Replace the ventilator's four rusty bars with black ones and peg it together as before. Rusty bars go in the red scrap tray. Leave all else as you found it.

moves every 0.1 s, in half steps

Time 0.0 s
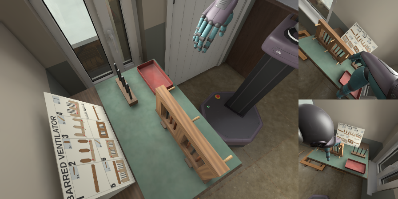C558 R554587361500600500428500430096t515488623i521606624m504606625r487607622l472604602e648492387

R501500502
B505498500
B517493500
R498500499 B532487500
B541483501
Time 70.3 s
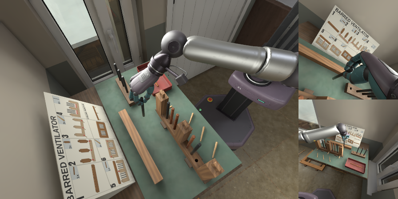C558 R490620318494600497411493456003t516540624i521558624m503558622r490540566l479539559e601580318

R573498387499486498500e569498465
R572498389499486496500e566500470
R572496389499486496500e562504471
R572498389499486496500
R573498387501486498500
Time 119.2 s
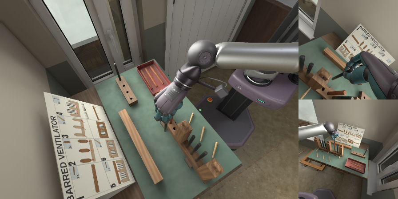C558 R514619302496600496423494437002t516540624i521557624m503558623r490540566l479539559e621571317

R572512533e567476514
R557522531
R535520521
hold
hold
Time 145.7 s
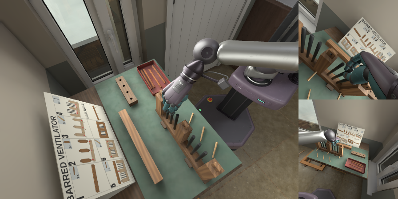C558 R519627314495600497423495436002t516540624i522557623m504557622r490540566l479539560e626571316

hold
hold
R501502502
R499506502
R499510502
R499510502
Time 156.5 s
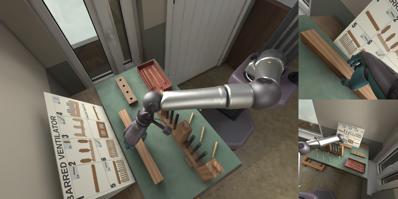C558 R480662291499600500427499432033t516522624i521571626m504568625r488565622l472567609e587602313

R501454504
R501464502
hold
hold
hold
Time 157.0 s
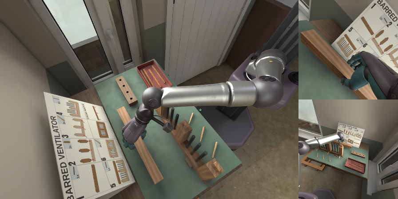C558 R480656291499600500427499432033t516522624i521571626m504568625r488565622l472567609e587600314

hold
R509454502
R517412501
R521378502500500500500e516458512
R524372503
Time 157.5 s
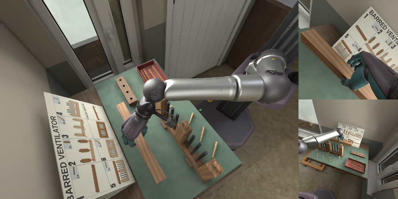C558 R483642291499600500427499432033t516522624i521571626m504568625r488565621l472567609e589595315

R521372502501502498500
R523370501
R532372503e514458519
R547380505e528458510
R571400502
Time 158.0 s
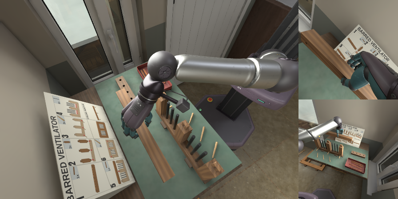C558 R489617292500600500426500433033t516522624i521571626m504568625r488565622l472567609e592586319

R594422501
R613450502
R624476503
R627496506e629464479
R626506509e627472484
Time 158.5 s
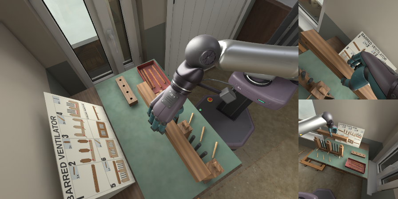C558 R513609292500600500426500433033t516522624i521571626m504568625r488565621l472567609e615575315

R611512517
R591514525
R557512523
R529506514501500498500
hold
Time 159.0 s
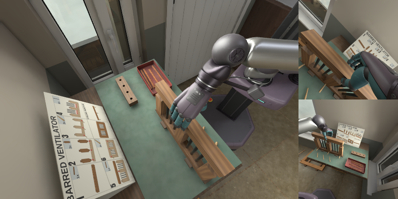C558 R527612295500600500426500433033t516522624i521571626m504568625r488565621l472567609e633571315

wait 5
R499496504
hold
hold
hold
R499500502
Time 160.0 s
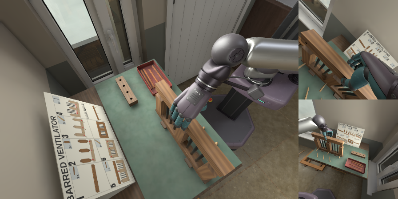C558 R528612295501600500426501433033t516522624i521571626m504568625r488565621l472567609e633571315

R499502502501500502500
R499506502
R499510502
R501512504
R501512504
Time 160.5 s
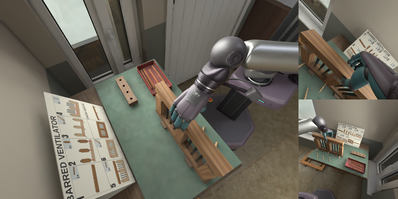C558 R527614295500600501426500433033t516522624i521571626m504568625r488565621l472567609e633571315

R501508504
hold
hold
hold
R501490502
R501482502e495504497
